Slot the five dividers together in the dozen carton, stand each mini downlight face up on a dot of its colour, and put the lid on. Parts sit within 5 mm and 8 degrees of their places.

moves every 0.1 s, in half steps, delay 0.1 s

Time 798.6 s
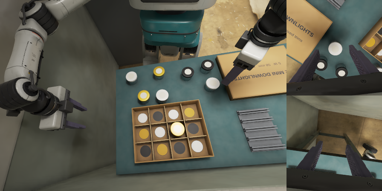C566 R416625279500600500491500600063e398566351 L561619315501600500436500423080e633547337

L470586525500500502500e475506466
L480572518e477514470
L488556510e488516478
L494540504e494520486
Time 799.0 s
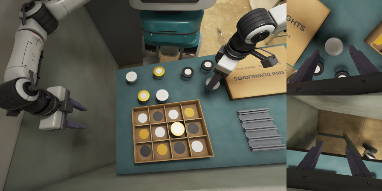C566 R416625279500600500491500600063e398566351 L555637319500600500436500423080e627549329

L498520502
hold
hold
hold
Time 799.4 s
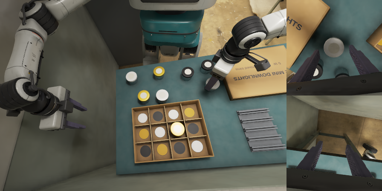C566 R416625279500600500491500600063e398566351 L555641320500600500436500423080e626551327

L506484496
L512468490
L518448484
L524430480
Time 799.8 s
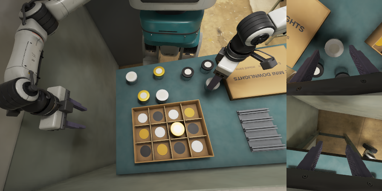C566 R416625279500600500491500600063e398566351 L556636318500600500436500423080e628551329

L528414478
L532406473
L530412475e512484526
L526424480e506482518
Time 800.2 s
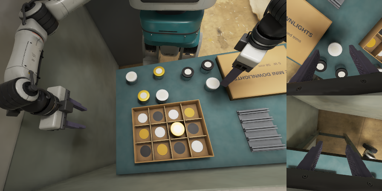C566 R416625279500600500491500600063e398566352 L563617313499600500436499423080e634549337

L518444486e502486510
L512464490
L506482494
hold
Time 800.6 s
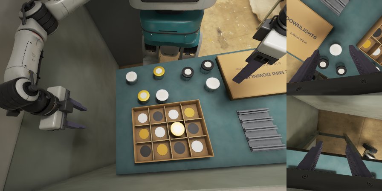C566 R416625279500600500491500600063e398566352 L566606310499600500436500423080e635546340

hold
hold
L494516506
L486534512
L478554518
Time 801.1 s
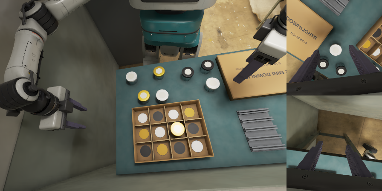C566 R416625279500600500491500600063e398566352 L566607311500600500436500423080e635546340

L470570523
L466584529e482504472
L467592531e475504466
L470586525
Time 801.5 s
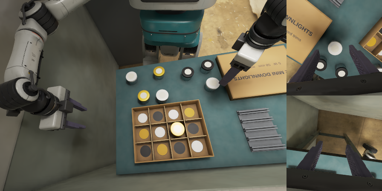C566 R416625279500600500491500600063e398566352 L560622316500600500436500423080e632548335

L478574516
L488556510
L494538506
L498520502
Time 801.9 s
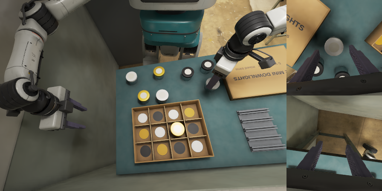C566 R416625279500600500491500600063e398566352 L555638320500600500436500423080e627550328

hold
hold
hold
L504484494
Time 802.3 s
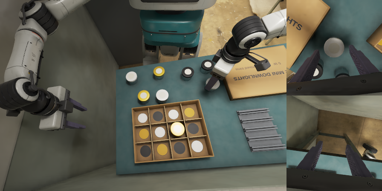C566 R416625279500600500491500600063e398566352 L555641320500600500436500423080e627552327

L510466490
L518446486
L524430482e525484536
L530414475e523482538
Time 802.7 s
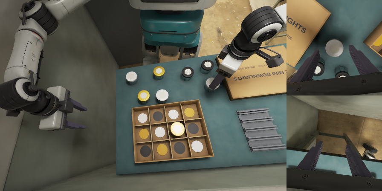C566 R416625279500600500491500600063e398566352 L558632317500600500436500423080e630551331

L532406473e519486534
L530412475e512488526
L526426480e508490518
L520446486e502490510
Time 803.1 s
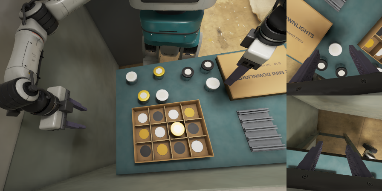C566 R416625279500600500491500600063e398566352 L564613312499600500436499423080e634548339

L512464490
L506482494
hold
hold
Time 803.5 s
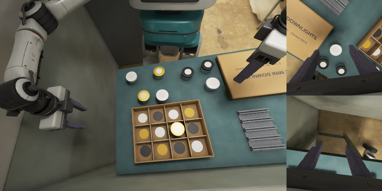C566 R416625279500600500491500600063e398566352 L566606310500600500436500423080e635546341

hold
L494514506
L486532512
L476554518
L470572525
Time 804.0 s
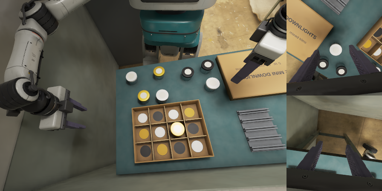C566 R416625279500600500491500600063e398566352 L565609311500600500436500423080e635547340

L466584529
L464590529e473504464
L470586525e473504464
L480574518
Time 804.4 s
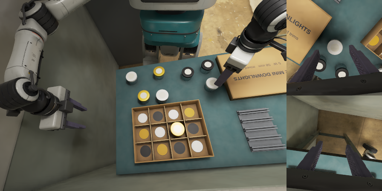C566 R416625279500600500491500600063e398566351 L558627317500600500436500423080e630548333

L488556510
L494540504
L498520500
hold
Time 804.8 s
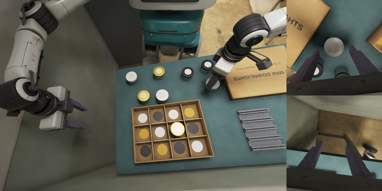C566 R416625279500600500491500600063e398566351 L555640320500600500436500423080e626551327

hold
hold
hold
L504484496
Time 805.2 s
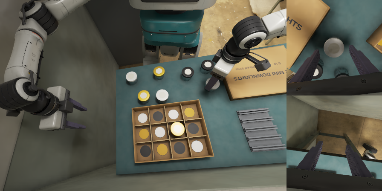C566 R416625279500600500491500600063e398566352 L555641320500600500436500423080e626551327

L510466492
L518448486
L524430480
L530414475e525482540
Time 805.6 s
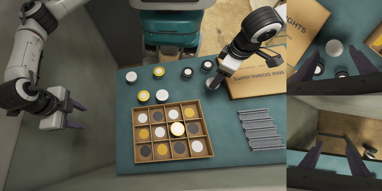C566 R416625279500600500491500600063e398566352 L558632317500600500436500423080e629550331

L532406473
L530412475
L526426480
L518444486
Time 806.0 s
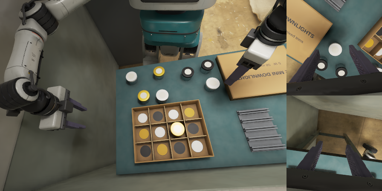C566 R416625279500600500491500600063e398566352 L564613312499600500436499423080e634547339

L512464490
L506482494
hold
L500500500
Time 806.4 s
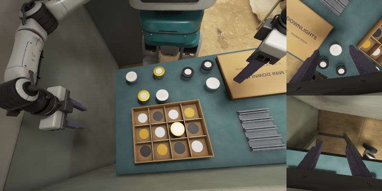C566 R416625279500600500491500600063e398566352 L566606310500600500436500423080e635546340

hold
L500504502
L494516504
L486532510
L478552518e492500488
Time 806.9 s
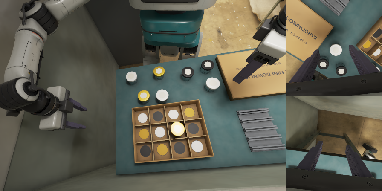C566 R416625279500600500491500600063e398566351 L566607311500600500436500423080e635547340

L470570525e486500480
L466584529e479504470
L466592529e475508464
L472586524
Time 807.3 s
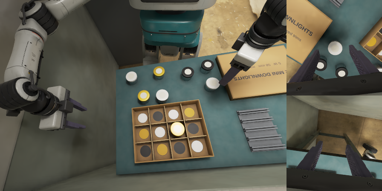C566 R416625279500600500491500600063e398566352 L560622316500600500436500423080e632547335

L478574518
L488556510
L494538506
L498520502
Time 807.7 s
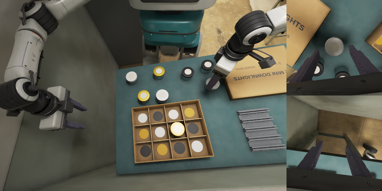C566 R416625279500600500491500600063e398566351 L555638320500600500436500423080e627550328

L500506500500500500500
hold
hold
hold
L504484496
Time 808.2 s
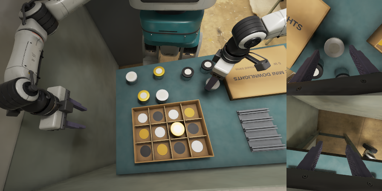C566 R416625279500600500491500600063e398566352 L555641320500600500436500423080e626551327

L510468490
L518448484
L524430480
L530414475e525482540
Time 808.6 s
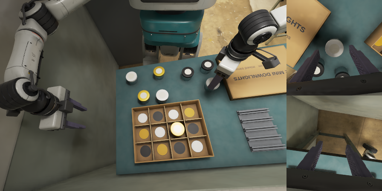C566 R416625279500600500491500600063e398566352 L557634318500600500436500423080e629550331

L532406473
L530412477
L526424480
L518444484
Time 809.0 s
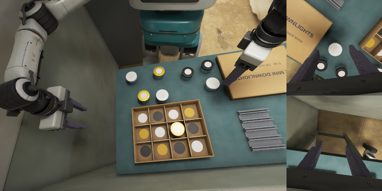C566 R416625279500600500491500600063e398566352 L563615313500600500436500423080e634547339

L512464490
L506484496
hold
L500500498
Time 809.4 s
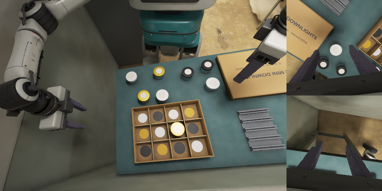C566 R416625279500600500491500600063e398566352 L566606310500600500436500423080e635546340

hold
L498502502
L494516506
L486532510
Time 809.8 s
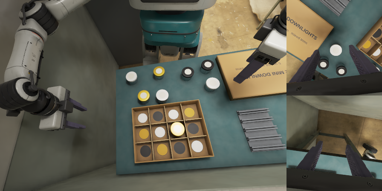C566 R416625279500600500491500600063e398566351 L566606310500600500436500423080e635546340

L478552516e492498488
L470570525
L466584529
L464592529
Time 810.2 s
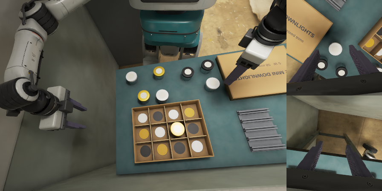C566 R416625279500600500491500600063e398566351 L562617314501600500436500423080e633546337

L470586525
L480574518e477510470
L488556510
L494538506
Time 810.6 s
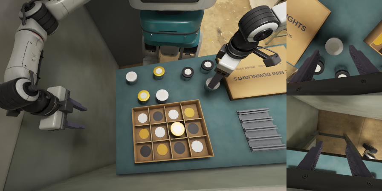C566 R416625279500600500491500600063e398566351 L556636319501600500436501423080e627549329

L498520502
hold
hold
hold
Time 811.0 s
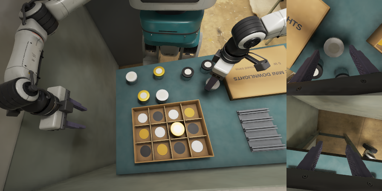C566 R416625279500600500491500600063e398566351 L555641320500600500436500423080e626550327

L506484496
L512466490
L518446484
L524430480
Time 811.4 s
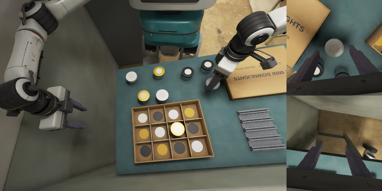C566 R416625279500600500491500600063e398566351 L557636318500600500436500423080e628550329

L528414476
L530406473e521480536
L530412477
L526426480
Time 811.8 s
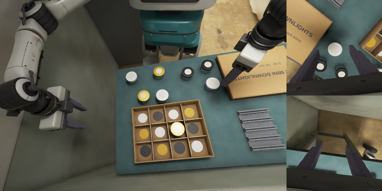C566 R416625279500600500491500600063e398566352 L563617313499600500436500423080e633547337

L520446484
L512464490
L506482496
L502494498
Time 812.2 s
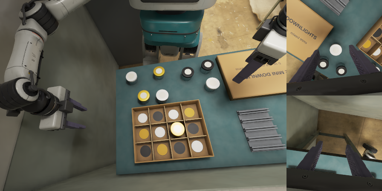C566 R416625279500600500491500600063e398566352 L566606310500600500436500423080e635546340

hold
hold
L494516504
L486534510
L478554518
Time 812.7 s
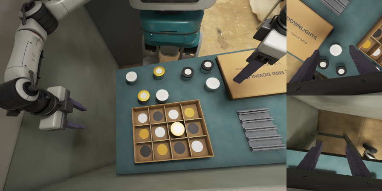C566 R416625279500600500491500600063e398566351 L566607311500600500436500423080e635546340

L470570525
L466584529e482502472
L466592529e473504464
L470586525e477510464
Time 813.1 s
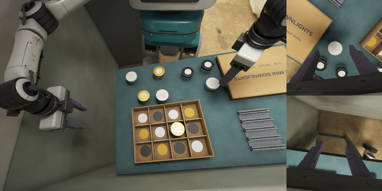C566 R416625279500600500491500600063e398566352 L560622316501600500436501423080e632547335

L478574518e477514468
L488556510
L494538504
L498520500
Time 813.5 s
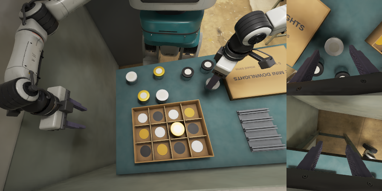C566 R416625279500600500491500600063e398566351 L555638320501600500436501423080e626549328

L500506500
hold
Le506506502
hold
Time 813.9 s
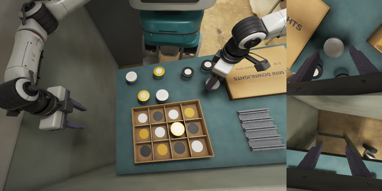C566 R416625279500600500491500600063e398566351 L555641320500600500436500423080e626550327

hold
L504484496
L510466490
L518448486
